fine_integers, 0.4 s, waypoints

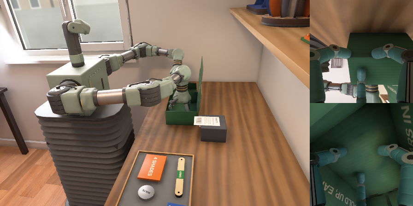R 515 94 14, 0 1 -100, -51 86 1, 68, tips 0 -40 143, 37 20 143, -39 21 144. L 466 297 80, 0 -69 -72, 86 37 -35, 44, tips 0 30 132, 26 -15 132, -26 -15 132. Base. Camera 596 -934 622, -19 87 -46, 98 18 -7
51513,9364,1421,-8274,30270,224,6812,0,-3982,14283,3670,2046,14320,-3902,2108,14367,46557,29685,7992,12936,22660,-9136,4351,0,2966,13229,2571,-1487,13243,-2596,-1486,13221,0,0,0

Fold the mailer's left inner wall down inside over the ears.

51350,9330,-383,-8309,30266,6,7001,0,-4033,14309,3982,3049,14618,-3130,2015,14370,46747,25654,7490,13585,23748,-7515,4400,0,2971,13246,2583,-1516,13219,-2593,-1584,13314,-5,-1,2
